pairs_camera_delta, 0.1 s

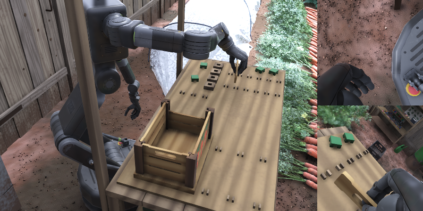R 371 -167 1473, 1 82 57, 100 2 -5, 0, tips 15 41 124, 21 53 125, 4 51 125, -13 48 121, -28 49 109. L -198 71 2101, -61 75 26, -73 -39 -57, 42, tips 15 -18 125, 21 -75 125, 4 -75 125, -12 -76 122, -27 -78 109. Base. Camera 1672, -1 -82 -57

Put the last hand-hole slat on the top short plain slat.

R: position x=-34 y=+16 z=-49 rotation rx=-0.1 ry=-8.8 rz=-6.4 thumb thumb_x=+0 thumb_y=+5 thumb_z=-1 index index_x=-1 index_y=-3 index_z=-1 middle middle_x=+0 middle_y=+0 middle_z=+0 ring ring_x=+0 ring_y=-1 ring_z=+0 little little_x=+0 little_y=+0 little_z=+0 | L: position x=+0 y=+0 z=+0 grip=-1 thumb thumb_x=+0 thumb_y=+0 thumb_z=-1 index index_x=+0 index_y=+0 index_z=+0 middle middle_x=+0 middle_y=+0 middle_z=+0 ring ring_x=+0 ring_y=+0 ring_z=+0 little little_x=+0 little_y=+0 little_z=+0 | base forward=+0 left=+0 turn_left=+0.0
